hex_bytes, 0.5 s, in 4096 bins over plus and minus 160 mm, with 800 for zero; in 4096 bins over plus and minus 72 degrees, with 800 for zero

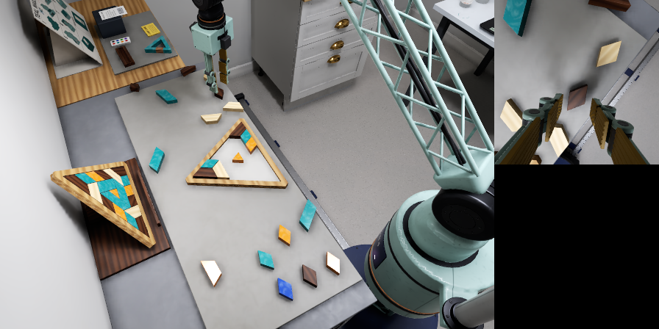R -117 848 986, 1 100 -1, 58 1 81, 50. Base. Camera 926, -1 81 58, 100 1 0

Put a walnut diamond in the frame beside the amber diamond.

7F37FF89A800800800B69800800800
